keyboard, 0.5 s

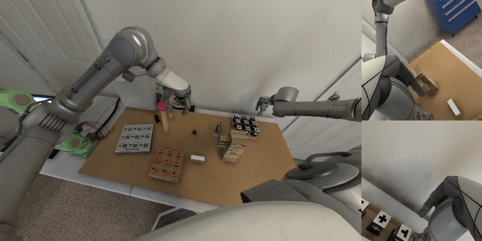R 519 564 587, 0 100 -1, 20 1 98, 18, tips 15 27 134, 17 74 136, 6 47 80, -11 43 71. L -13 308 323, 0 100 0, -98 0 22, 18, tips 15 -27 134, 16 -75 135, 7 -47 80, -11 -43 71. Base. Head -18 48. Camera 698, 0 75 67, 100 0 0

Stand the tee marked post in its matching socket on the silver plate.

R> a1 f33 s1 x1 L> x1
